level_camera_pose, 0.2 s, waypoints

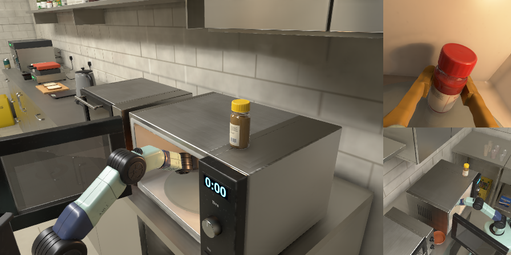R 154 467 824, 86 27 43, 45 0 -89, 38. Camera 1468, -1 37 93, 100 3 0
R539617456586527543545500411038

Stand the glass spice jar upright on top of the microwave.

R539614456586527543545500411001
